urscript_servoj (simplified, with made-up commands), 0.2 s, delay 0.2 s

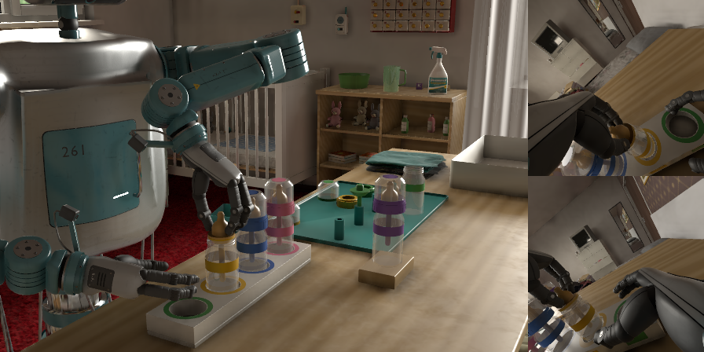R joints 39 49 -65 113 -21 -10 150, 474 -48 884, 6 96 -26, 100 -6 0, 72, tips 15 3 124, 22 90 125, 4 90 125. L joints 109 15 -103 112 63 -96 122, 476 46 945, 0 0 -100, -91 -41 0, 25, tips 15 -27 124, 21 -66 125, 5 -67 125. Torso joints 263. Base. Camera 1260 -578 1291, -71 66 -25, 68 73 -1
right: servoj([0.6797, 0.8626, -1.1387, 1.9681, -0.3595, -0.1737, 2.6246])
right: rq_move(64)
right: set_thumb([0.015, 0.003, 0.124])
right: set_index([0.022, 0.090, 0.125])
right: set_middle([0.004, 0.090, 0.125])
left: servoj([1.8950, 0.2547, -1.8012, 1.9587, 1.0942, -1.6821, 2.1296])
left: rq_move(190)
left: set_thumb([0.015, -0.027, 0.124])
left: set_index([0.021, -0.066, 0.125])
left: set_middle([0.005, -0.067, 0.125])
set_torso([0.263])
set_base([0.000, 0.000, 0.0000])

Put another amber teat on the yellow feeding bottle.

right: set_index([0.021, 0.089, 0.125])
left: servoj([1.9168, 0.2629, -1.7753, 1.9615, 1.1216, -1.6974, 2.1109])
left: rq_move(173)
left: set_thumb([0.015, -0.025, 0.124])
left: set_index([0.021, -0.070, 0.125])
left: set_middle([0.005, -0.071, 0.125])
